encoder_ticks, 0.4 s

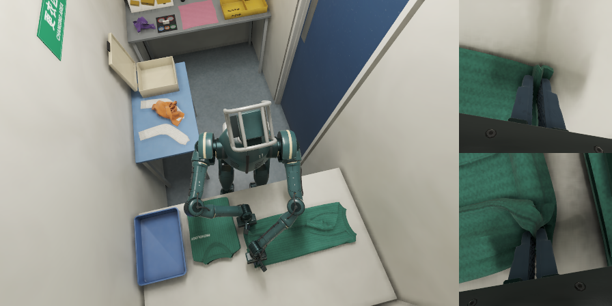R joints 89 11 -121 103 -123 60 -84, 425 2 19, 34 7 -94, 19 -98 0, 4. L joints 78 6 -104 55 67 -62 72, 619 46 20, 36 7 -93, 20 -98 1, 8. Torso joints 409. Base. Camera 559 -64 1505, -40 -2 -92, 1 100 -3
3057,2173,671,3221,652,2729,1089,4,2930,2114,868,2678,2805,1344,2862,8,409,0,0,2048

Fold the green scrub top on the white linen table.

3079,2168,690,3236,682,2746,1085,0,2952,2143,877,2726,2808,1318,2871,7,408,0,0,2048
